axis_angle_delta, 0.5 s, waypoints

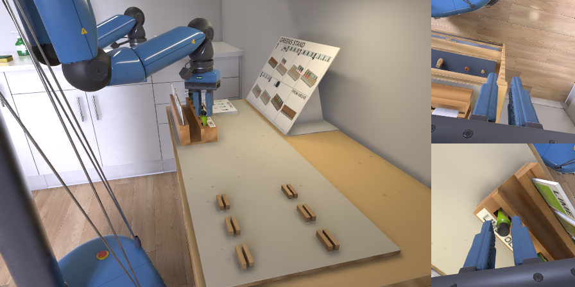R 431 -149 100, 0 0 -100, -64 77 0, 25. L 404 265 134, 0 -1 -100, 37 93 -1, 19. Base. Camera -3 -861 387, 50 75 -43, 83 -56 -3

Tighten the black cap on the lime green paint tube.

right position: 0.0 0.0 0.1; rotation: -0.05 0.01 1.00 0.9; gripper: 0.0
left position: 0.0 0.0 0.0
base: 0.0 0.0 0.0
